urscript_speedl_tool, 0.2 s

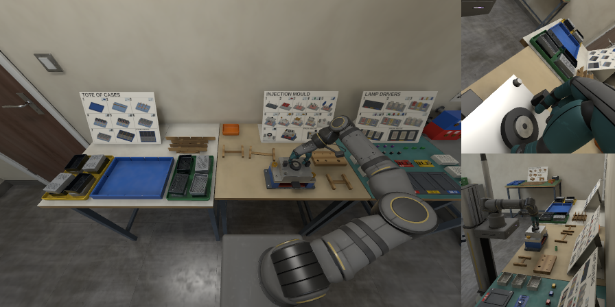R 294 533 428, 0 100 0, -100 0 0, 32, tips 13 8 105, 12 68 105, 5 36 63. Base. Head 0 48. Camera 675, 0 74 67, 100 0 0

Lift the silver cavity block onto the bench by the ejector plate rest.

speedl(in_tool([0.000, 0.000, 0.000, 0.00, 0.00, 0.00]), a=5)
rq_move(195)
set_thumb([0.008, 0.073, -0.011])
set_index([0.011, -0.083, -0.015])
set_middle([0.000, 0.000, -0.006])
set_base([0.000, 0.000, 0.00])
set_head([0.00, 0.00])
